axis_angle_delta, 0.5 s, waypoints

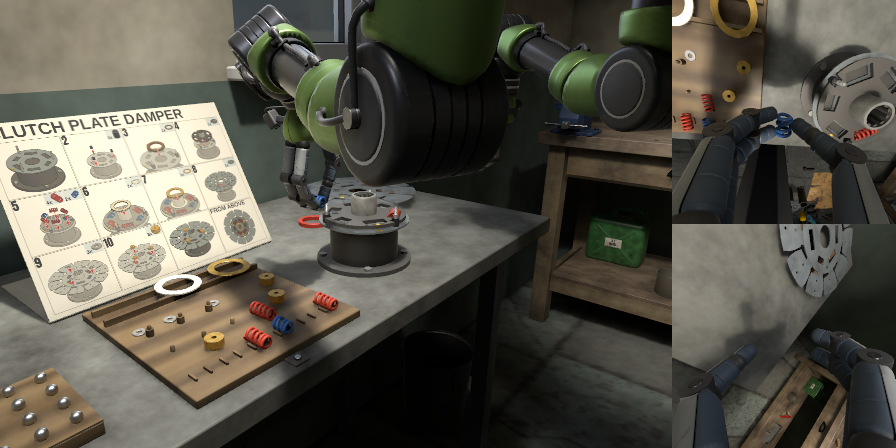R 408 -435 149, 52 -33 -79, 66 -43 61, 60, tips 0 -39 145, 12 38 146, -12 38 146. L 449 -12 137, 0 -7 -100, 4 -100 7, 15, tips 0 17 145, 12 -16 147, -12 -15 147. Base. Camera -86 529 347, 64 -70 -32, -74 -67 -1

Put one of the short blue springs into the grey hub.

right position: 0.0 0.0 0.0; rotation: 0.94 -0.27 0.21 0.1; gripper: 6.1; thumb: 0.0 0.0 -0.1; index: 0.0 0.0 0.0; middle: 0.0 0.0 0.0
left position: 1.4 -7.3 -3.3; rotation: -0.62 -0.12 -0.78 2.8; gripper: 0.0; thumb: 0.0 -0.7 -0.2; index: 0.0 0.5 -0.1; middle: 0.0 0.6 -0.2
base: 0.0 0.0 0.0
